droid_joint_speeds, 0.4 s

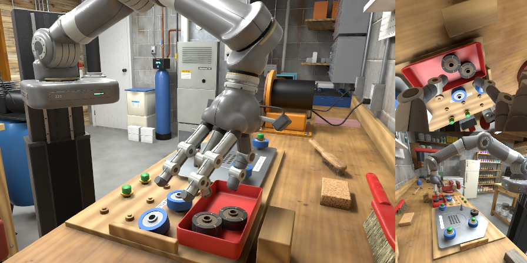R joints -24 62 -22 57 -13 80 67, 759 114 1004, -2 -20 -98, 16 -97 19, 60, tips 0 -42 176, 30 123 158, 0 40 178, -30 124 158. Torso joints 871. Camera 1115 -222 1234, -76 59 -26, 61 79 1

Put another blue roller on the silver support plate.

[0.21, 0.08, -0.10, -0.14, 0.20, 0.47, 0.53, 0.61, 0.000, 0.000, 0.000, 0.000, 0.000, 0.000, 0.000, 0.000, 0.000, 0.000, 0.000, 0.000, 0.000]
